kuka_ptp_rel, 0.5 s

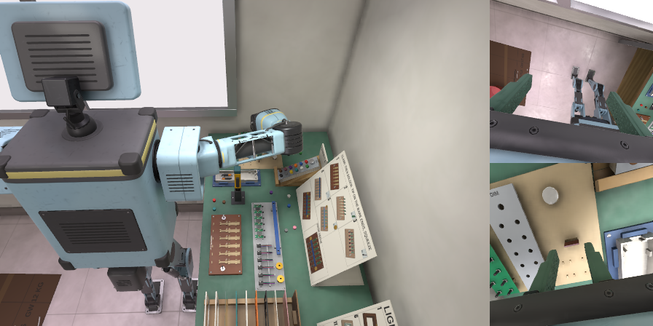R joints 89 74 -111 93 -95 59 -69, 379 -501 55, 0 0 -100, -100 1 0, 39. L joints -17 146 38 97 137 -83 36, 417 261 475, 0 0 -100, 0 -100 0, 110. Torso joints 512. Base. Camera -574 -401 1146, 63 -2 -77, -3 -100 0

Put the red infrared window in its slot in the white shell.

R: PTP_REL {A1 -1.52, A2 -2.15, A3 -2.50, A4 -2.49, A5 0.28, A6 -4.05, A7 0.35}
L: PTP_REL {A1 0.05, A2 -0.04, A3 -0.01, A4 0.05, A5 -0.01, A6 0.00, A7 0.01}
